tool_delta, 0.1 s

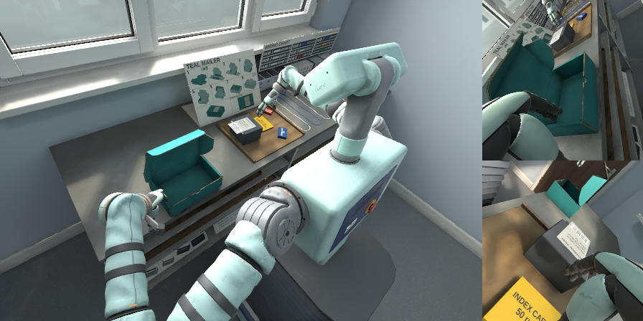R 233 722 972, 0 100 -1, -82 0 -58, 81, tips 12 -10 103, 18 89 104, 4 90 106. L -155 660 343, 0 100 0, -19 0 -98, 81, tips 13 11 103, 18 -89 104, 3 -89 105. Base. Camera 1537, 11 75 66, 99 -14 0

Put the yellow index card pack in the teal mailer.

R492501539501499500500t500500500i500500500m500500500 L501501500500500500500t500500500i500500500m500500500 B500500500
